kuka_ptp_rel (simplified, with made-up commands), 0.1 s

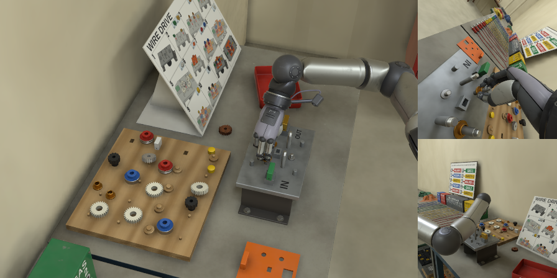R joints 145 105 48 114 -70 -77 -45, 385 -307 117, 4 2 -100, 53 85 4, 8, tips 13 30 104, 19 51 105, 5 51 105, -8 36 46. Torso joints 693. Base. Camera 612 607 1075, -7 -71 -70, -100 9 1

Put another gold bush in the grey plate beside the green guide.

PTP_REL {A1 -0.30, A2 0.06, A3 -0.44, A4 -0.02, A5 -0.19, A6 0.59, A7 -0.35}
GRIP(0.0)
SET_middle({middle_x 0.4, middle_y 1.1, middle_z 0.4})
